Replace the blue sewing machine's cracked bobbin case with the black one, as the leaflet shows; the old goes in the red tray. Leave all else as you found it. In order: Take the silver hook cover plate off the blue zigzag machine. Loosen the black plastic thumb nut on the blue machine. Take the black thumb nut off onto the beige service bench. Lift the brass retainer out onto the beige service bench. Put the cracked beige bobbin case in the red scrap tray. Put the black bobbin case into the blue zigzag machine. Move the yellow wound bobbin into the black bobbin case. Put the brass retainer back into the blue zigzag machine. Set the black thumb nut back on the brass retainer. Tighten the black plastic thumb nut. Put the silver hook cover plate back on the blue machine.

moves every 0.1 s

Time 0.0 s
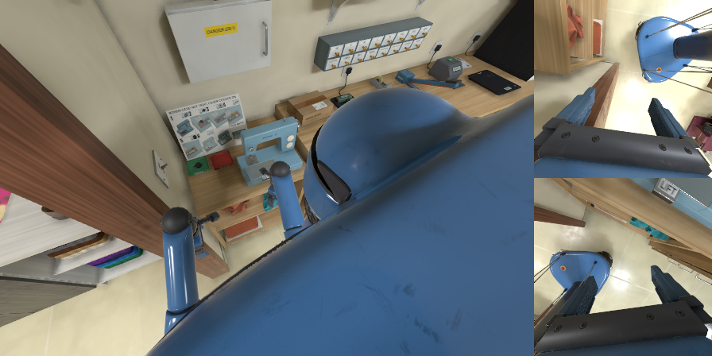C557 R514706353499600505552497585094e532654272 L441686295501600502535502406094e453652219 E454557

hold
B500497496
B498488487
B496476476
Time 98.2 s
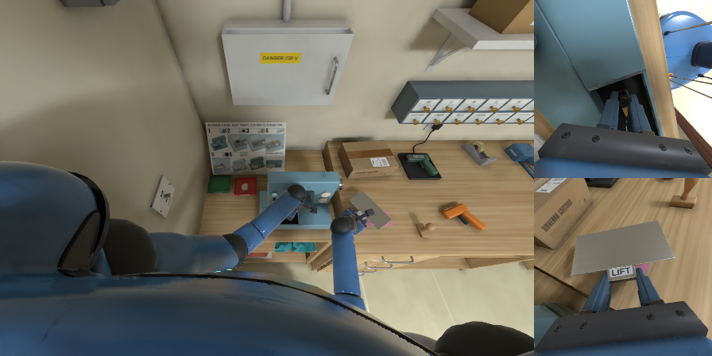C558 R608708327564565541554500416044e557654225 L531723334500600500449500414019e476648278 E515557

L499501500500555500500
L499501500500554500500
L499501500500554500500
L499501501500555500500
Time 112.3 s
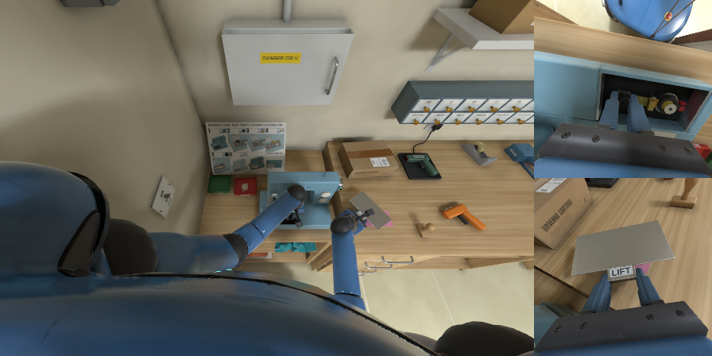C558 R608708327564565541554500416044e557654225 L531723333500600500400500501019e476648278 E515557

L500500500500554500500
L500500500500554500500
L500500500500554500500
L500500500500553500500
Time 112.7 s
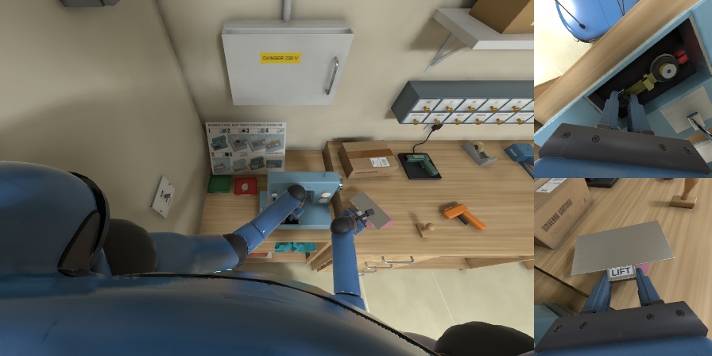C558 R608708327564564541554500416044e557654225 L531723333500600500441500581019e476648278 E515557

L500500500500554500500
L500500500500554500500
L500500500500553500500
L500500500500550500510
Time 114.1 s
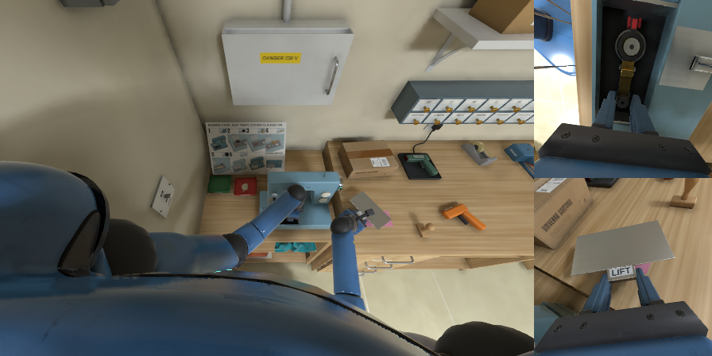C558 R608708327564565541554500416044e557654225 L531724334500600500494500600027e476648278 E515557

L500499499500447500500
L500499500500446500500
L500500500500446500500
L500500500500446500500
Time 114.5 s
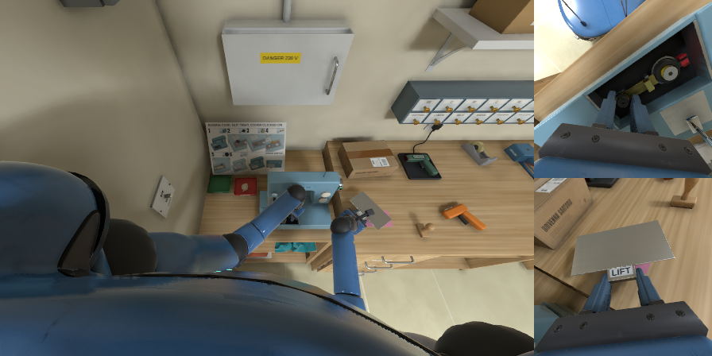C558 R608708327564565541554500416044e557654225 L531724333500600500422500563027e476648278 E515557

L500500500500446500500
L499499500500447500500
L499499500500447500500
L500500500500446500500
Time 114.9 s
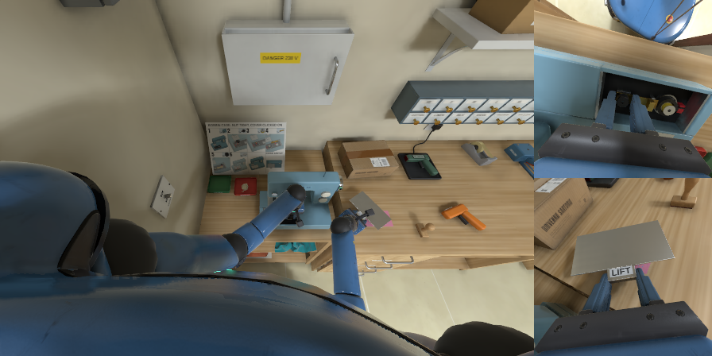C558 R608708327564565541554500416044e557654225 L530723334500600500401500486027e476648278 E515557

L500500500501446500500
L500500499501446500500
L500500499500446500500
L500499500500446499500
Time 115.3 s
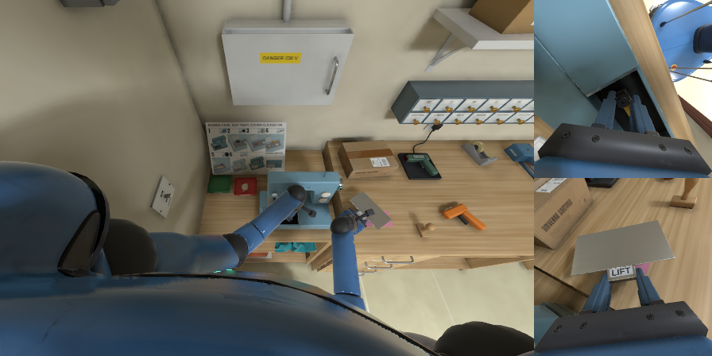C558 R608708327564565541554500416044e557654225 L531724333500600500444500417027e476648278 E515557

L500499500500447500500
L500500500500447500500
L500500500500450500484
L499500499500468500500
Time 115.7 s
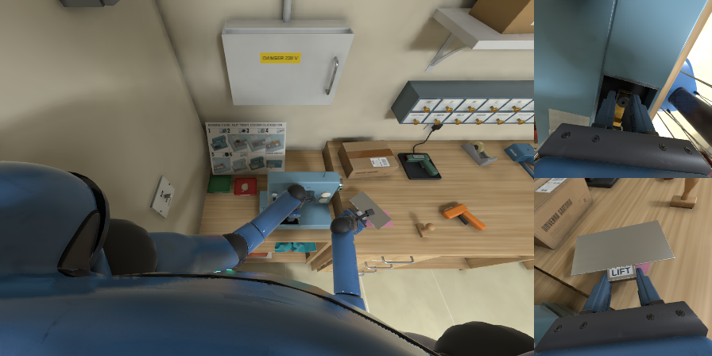C558 R608708327564565541554500416044e557654225 L531724333500600500516500401027e476648278 E515557

L500499500500491500500
L500500500500520500500
L500500500501543500500
L500500500500552500500
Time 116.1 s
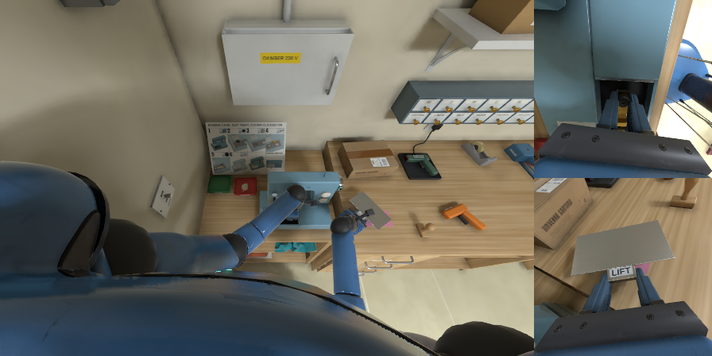C558 R608708327564564541554500416044e557654225 L531724333500600500477500403020e476648278 E515557

L500500500500554500500
L500500500500554500500
L500499500500554500500
L500499500500554500500
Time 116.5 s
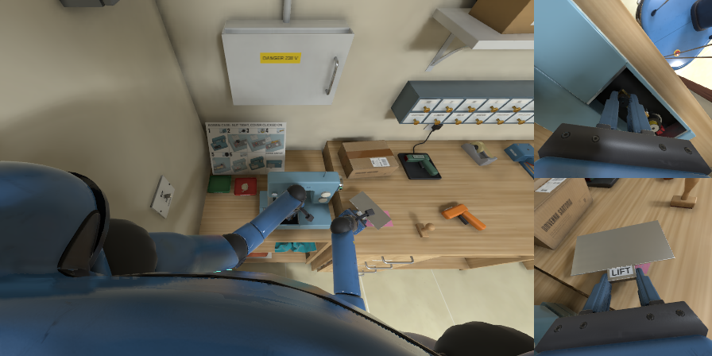C558 R608708327564565541554500416044e557654225 L531724333500600500413500451020e476648278 E515557

L500499500500554500500
L500499500500553500500
L500499499500553500500
L500499499500554500500
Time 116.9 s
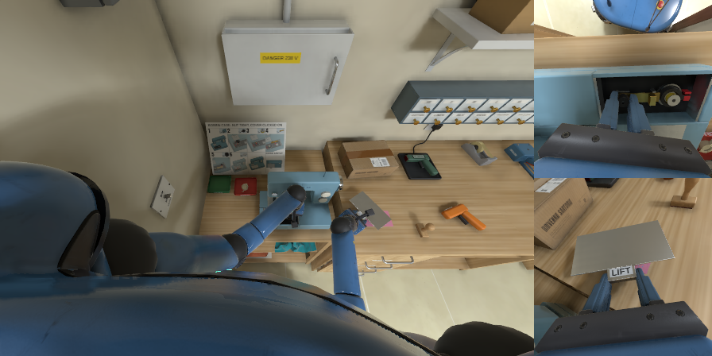C558 R608708327564565541554500416044e557654225 L531724333500600500405500531020e476648277 E515557

L500499499500554500500
L499499500500554500500
L499499500500554500500
L499499500500554500500
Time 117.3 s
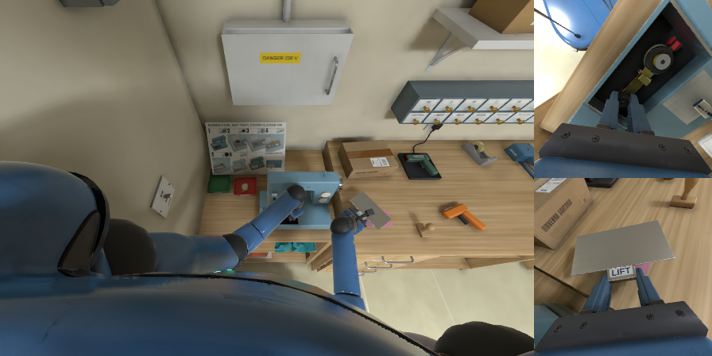C558 R607708327564565541554500416044e557654225 L531724334500600500459500591020e475648278 E515557

L499499500500553501500
L499499500500553501500
L499499500500550500510
L499499500500532500507
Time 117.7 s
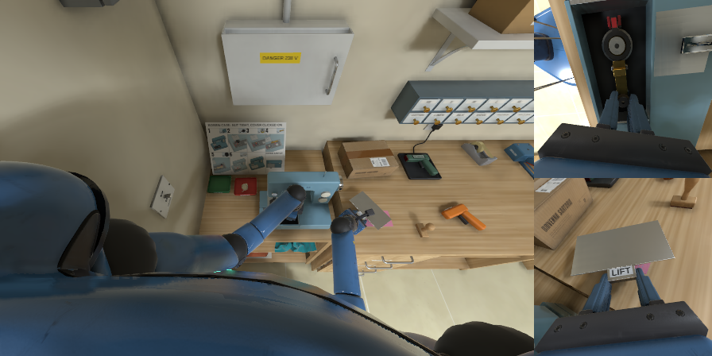C558 R608708327564565541554500416044e557654225 L531724333500600500533500594020e476648278 E515557

L499500500500513500500
hold
hold
hold
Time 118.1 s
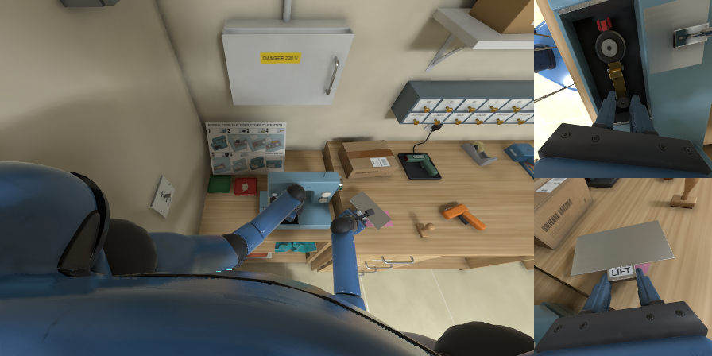C558 R608708327564565541554500416044e557654225 L531724334500600500539500592027e476648278 E515557

hold
hold
hold
L500499500500477500500
L500499500500454500500
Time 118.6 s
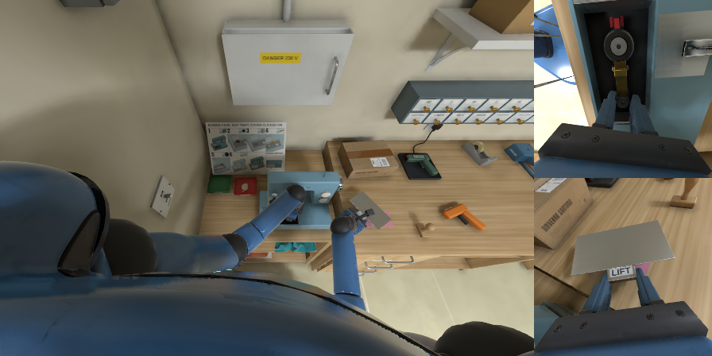C558 R608708327564565541554500416044e557654225 L531724334500600500515500599027e476648278 E515557

L500500500500447500500
L500500499500446500500
L500499499500446500500
L500500500500447500500
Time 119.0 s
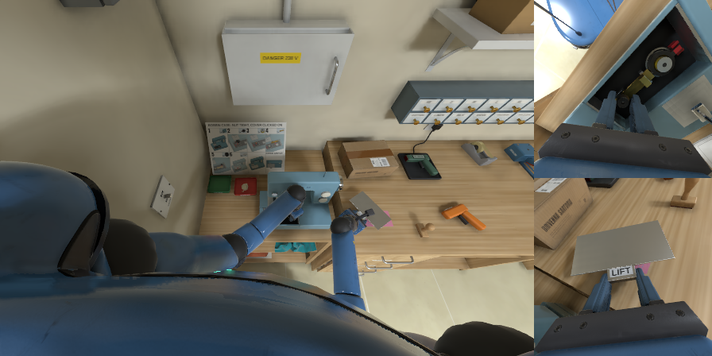C558 R608708327564565541554500416044e557654225 L531724333500600500437500578027e476648277 E515557

L500500500500447500500
L500499500500446500500
L500499500500446500500
L500500500500446500500
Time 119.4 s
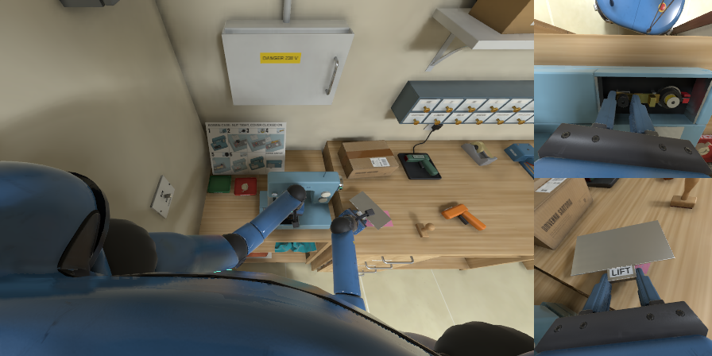C558 R608708327564565541554500416044e557654225 L531724334500600500400500506027e476648278 E515557

L500500500500446500500
L500500500500446500500
L499500499500447500500
L499499499500447500500
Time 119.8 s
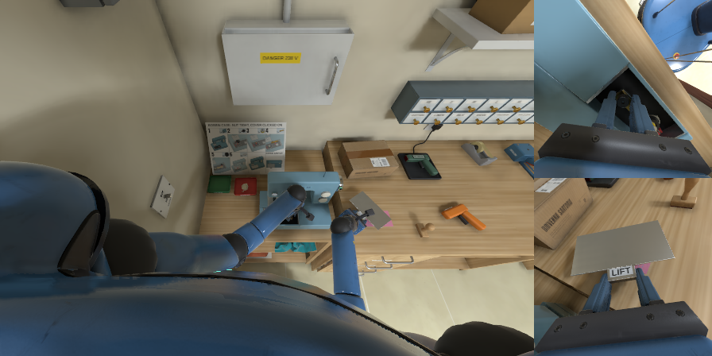C558 R608708327564565541554500416044e557654225 L531724333500600500421500439027e476648278 E515557

L500499500500446500500
L500500500501446500500
L500500500501446500500
L500500500500450500484
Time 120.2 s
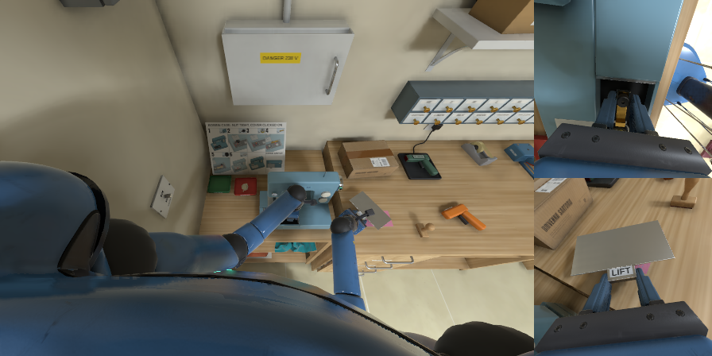C558 R608708327564565541554500416044e557654225 L531724333500600500502500400027e476648278 E515557

L500500500500468500500
L500500500500492500500
L500499500500520499500
L500499500500543499500
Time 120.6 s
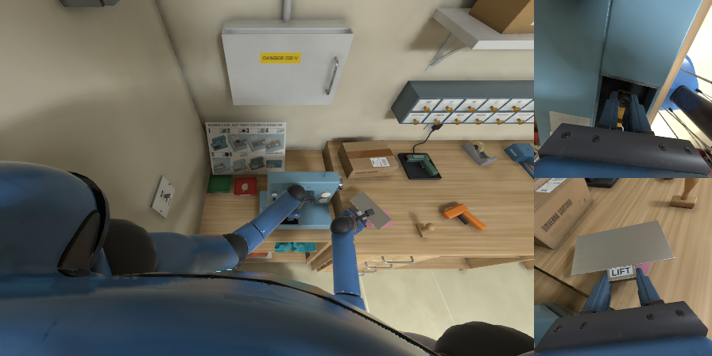C558 R608708327564565541554500416044e557654225 L531724333500600500497500400020e476648278 E515557

L500499500500552500500
L500499500500554500500
L500499500500554500500
L500499500500554500500
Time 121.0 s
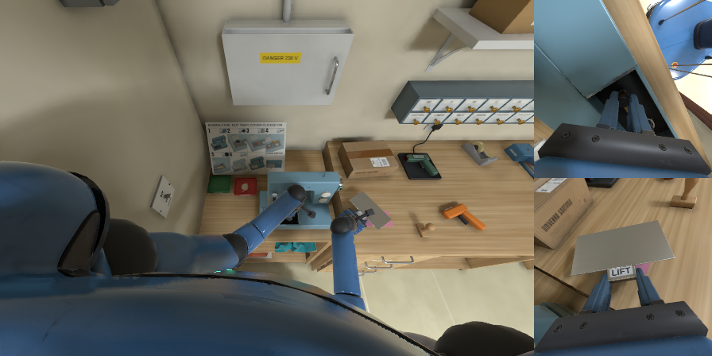C558 R608708327564565541554500416044e557654225 L531724333500600500425500434020e476648278 E515557

L500499500500554500500
L500499500500554500500
L500499500500554500500
L500499500500553500500
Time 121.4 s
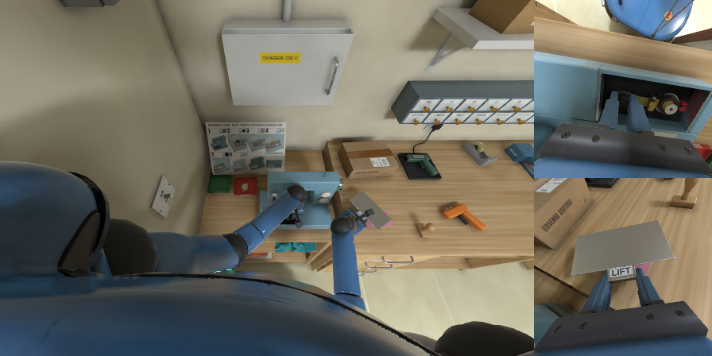C558 R608708327564565541554500416044e557654225 L531724333500600500401500512020e476648278 E515557

L500499500500553500500
L500499500500554500500
L500499500500554500500
L500499500500554500500
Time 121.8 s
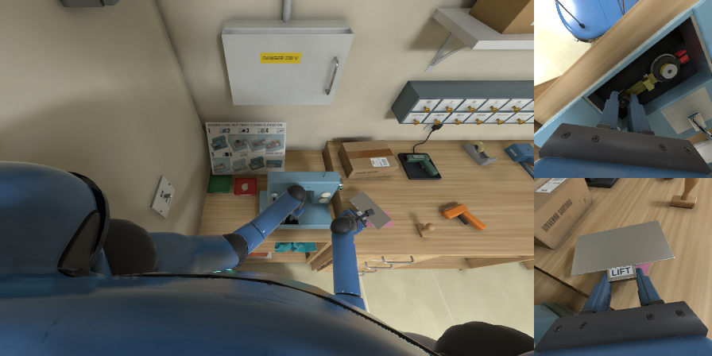C558 R608708327564565541554500416044e557654225 L531724333500600500441500581020e476648278 E515557

L499499500500554500500
L499499500500554500500
L499499500500553500500
L500499500500550500510
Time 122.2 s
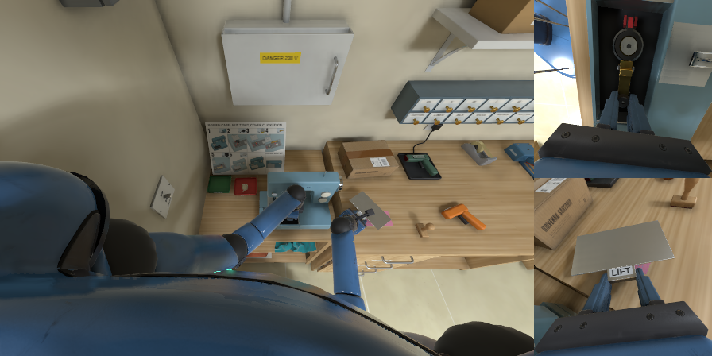C558 R607708327564565541554500416044e557654225 L530724333500600500519500598020e475648278 E515557

L500499500500532500507
L500499500500512500500
L499499500500503500500
hold
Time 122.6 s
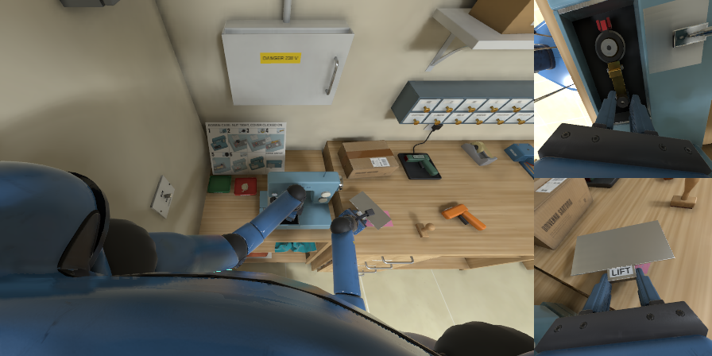C558 R608708327564565541554500416044e557654225 L531724334500600500538500592027e476648278 E515557

hold
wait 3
L500500500500477500500
L500500500500454500500
L500500500500447500500
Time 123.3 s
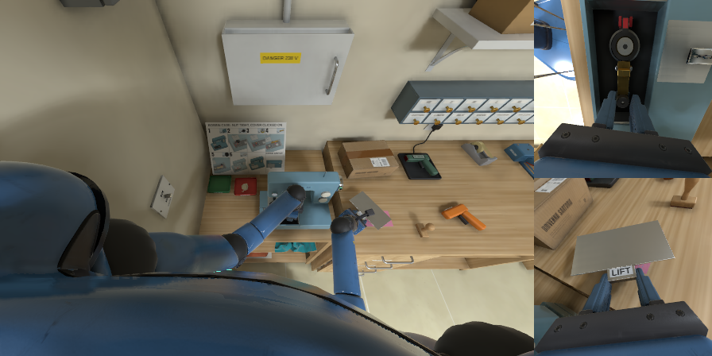C558 R608708327564565541554500416044e557654225 L531724334500600500515500599027e476648278 E515557

L500500499500447500500
L500499499500446500500
L500499500500446500500
L500500500500446500500
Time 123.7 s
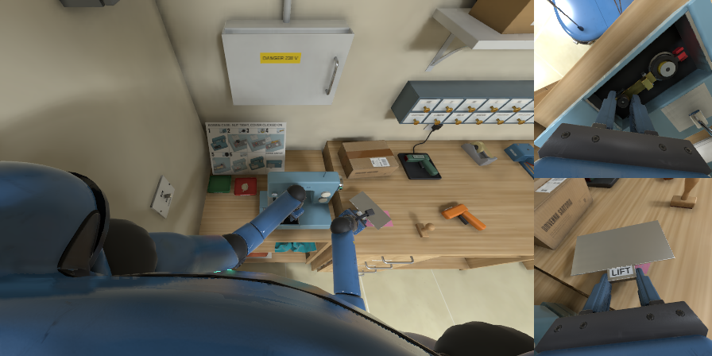C558 R608708327564565541554500416044e557654225 L531724333500600500429500571027e476648278 E515557

L500500500500446500500
L500500500500447500500
L500499500500447500500
L500499500500446500500
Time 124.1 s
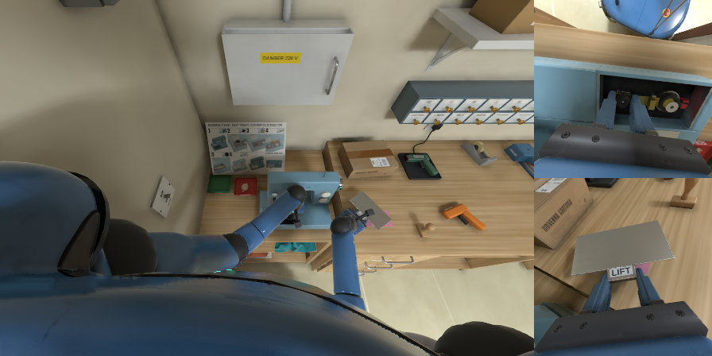C558 R608708327564565541554500416044e557654225 L531724333500600500400500496027e476648278 E515557

L500500500500446500500
L500500500500446500500
L500499500501446500500
L500499499501447500500
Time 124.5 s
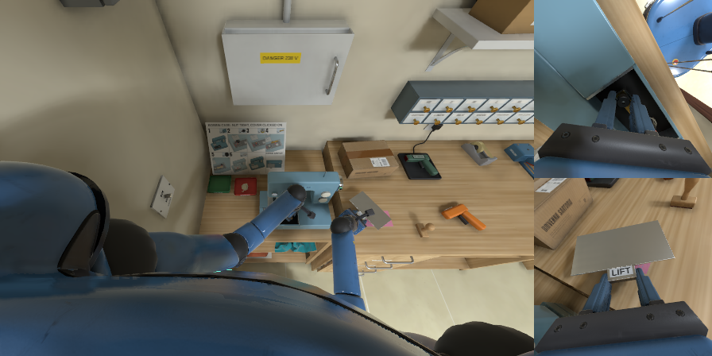C558 R608708327564565541554500416044e557654225 L531724334500600500436500423027e476648278 E515557

L499500499500447499500
L499500500500446499500
L500500500500450500473
L500500500500468500500
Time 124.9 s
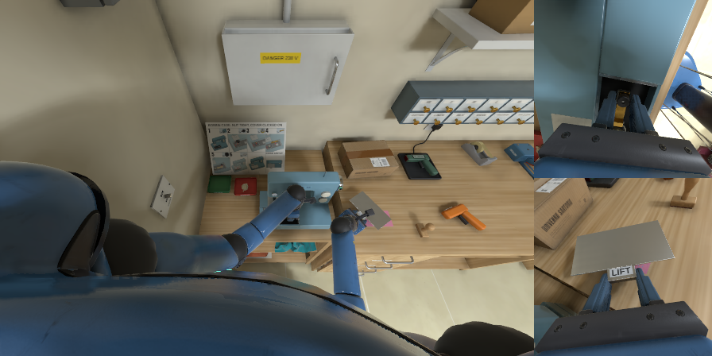C558 R608708327564565541554500416044e557654225 L531724334500600500502500400027e476648278 E515557

L500500500500491500500
L500500500500520500500
L500499499500543500500
L500499500500552500500
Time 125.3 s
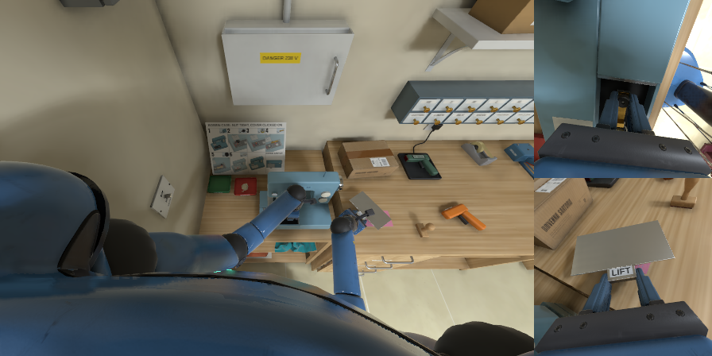C558 R608708327564565541554500416044e557654225 L531724333500600500497500400020e476648278 E515557

L500499500500554500500
L500499500500554500500
L500499500500554500500
L500499500500554500500
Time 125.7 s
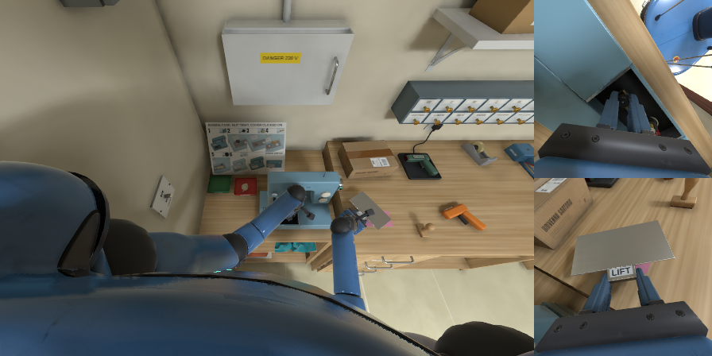C558 R608708327564565541554500416044e557654225 L531724333500600500418500443020e476648278 E515557

L500499500500554500500
L500499500500554500500
L500499500500554500500
L500499500500553500500
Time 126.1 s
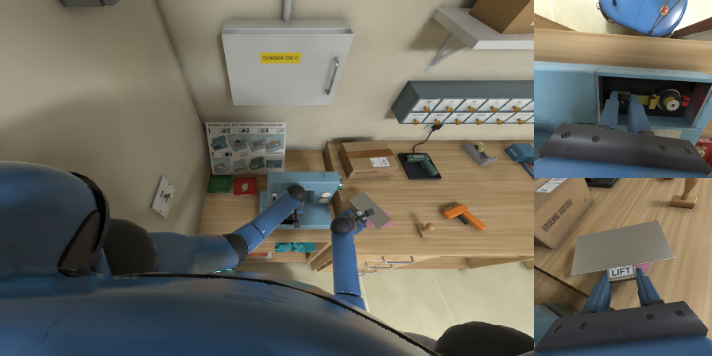C558 R608708327564565541554500416044e557654225 L531724333500600500402500522020e476648278 E515557

L500499500500553500500
L500499500500554500500
L500499500500554500500
L500499500500554500500
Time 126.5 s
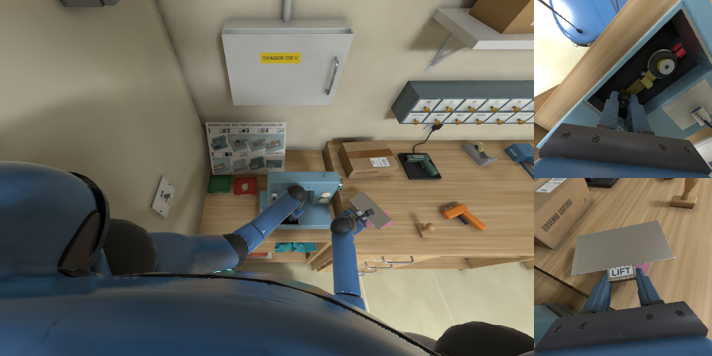C558 R608708327564565541554500416044e557654225 L531724333500600500450500586020e476648278 E515557

L500499500500554500500
L500499500500554500500
L499499500500550500500
L499499500500532500500
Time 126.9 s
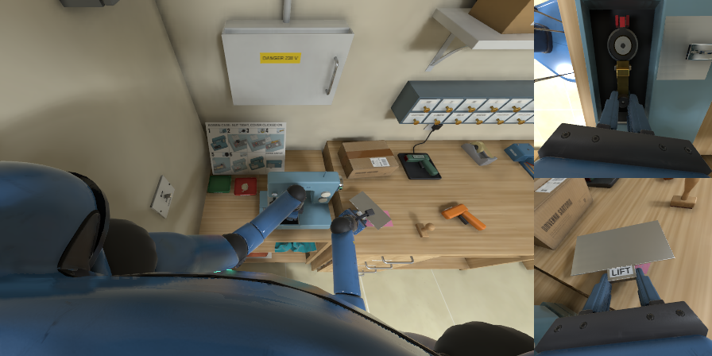C558 R608708327564565541554500416044e557654225 L531724333500600500527500596019e476648278 E515557

L500499500500514500500
L500499500
hold
hold
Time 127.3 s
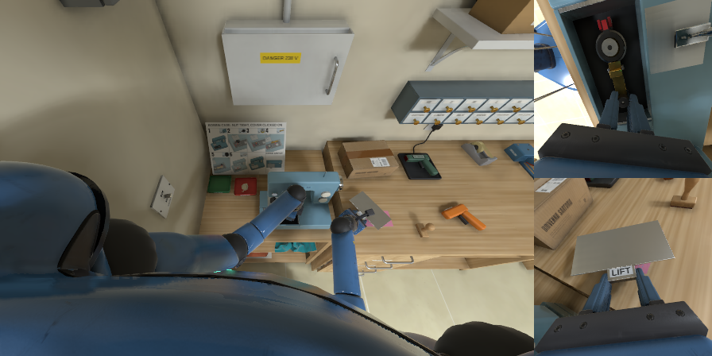C558 R608708327564565541554500416044e557654225 L531724333500600500538500593019e476648278 E515557

R493499495 L500499500500501500513
R484499489
R472500481500500499500 L500495500
R462500475 L499491500
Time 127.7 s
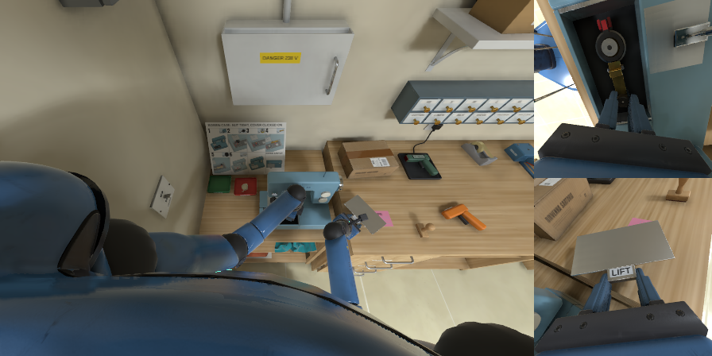C558 R598708320565564541554500416044e557653219 L531723333500600500538500592029e476648277 E515557

R456500472 L496484498502500499500
R453501472500498500500 L491482495504500499528
R452501477500494500500 L483481493507500497500
R452502485500490500500 L475482490509500495500
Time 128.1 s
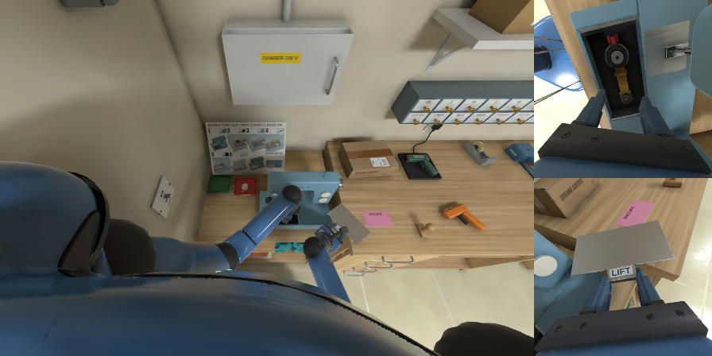C558 R577708310562564545559500419044e563652210 L525715331504600508538491592060e469651271 E515557

R452503493500486501500 L468483487512500494500
R452503498500483501500 L463484487514500494500
R453504501500482500500 L460487490515500494500
R455505502500482500500 L459490493516500493500
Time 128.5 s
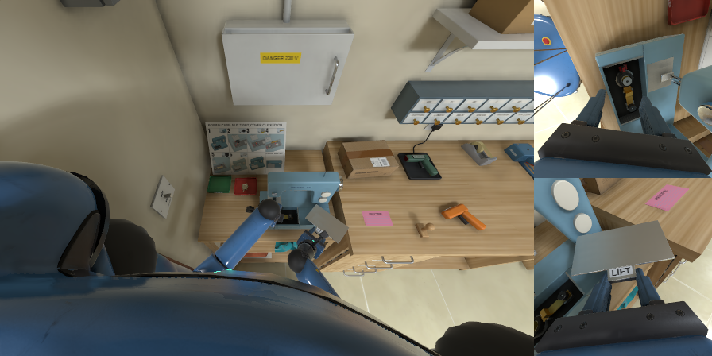C558 R557710309549564559577500436044e569651209 L509708326513595529536468588060e451654252 E515557

R460505504500481500500 L457491495516500493500
R464506506500481500500 L457492497515500493500
R466507507500481500500 L457493498515500493500
R467506507500481500500 L457494498515499493500
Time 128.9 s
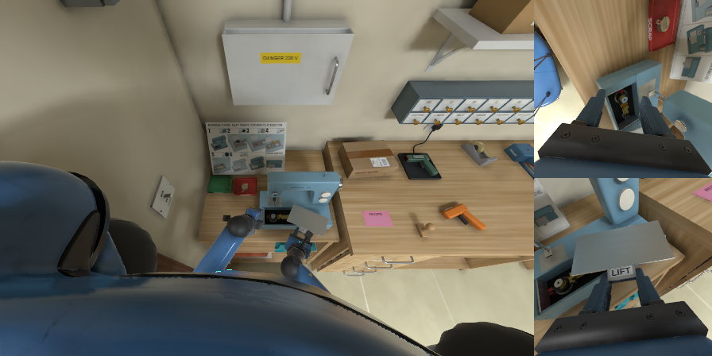C558 R541713311530564571592499461044e572651211 L490705325524584549532445578060e438649229 E515557

R468506507500482501500 L460494498514499494500
R468506508500482501500 L465494498513500495500
R469507509500482500500 L474496499510500496500
R471508511500483500500 L484498500506499498500
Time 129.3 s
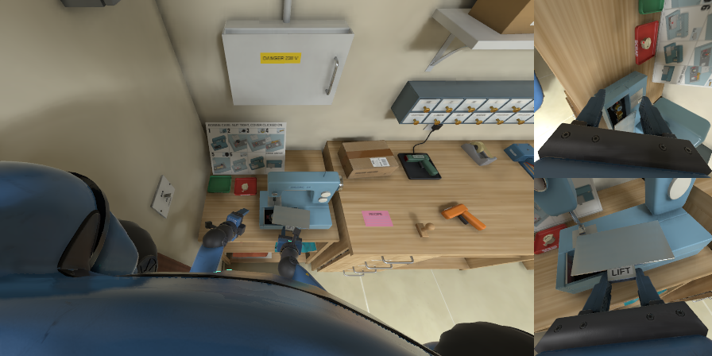C558 R527716315510564576599499487044e571652214 L476702325529572563527431567060e445642212 E515557

R476510510500486500500 L492499500504500499500
R482510509500490500500 L496500500
R489508506500494500500 L498500500
R495506502
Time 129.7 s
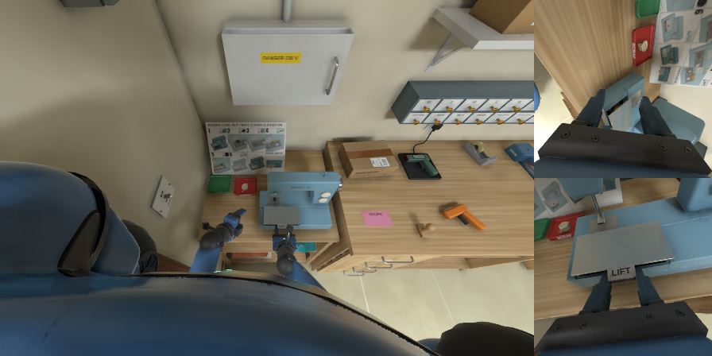C558 R520720318500565576600499501044e568652216 L475702324530571564526429566060e448641209 E515557

hold
R500500500
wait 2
R500500500
hold
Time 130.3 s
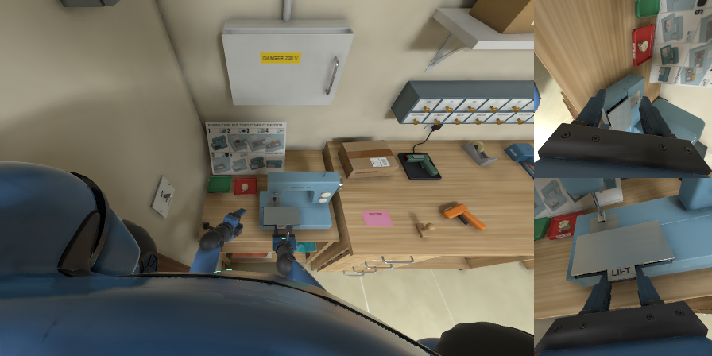C558 R520721318500564576600499501044e567653217 L475702324530571564526429566060e448641210 E515557

hold
hold
R500501500
R500502500
R501504500
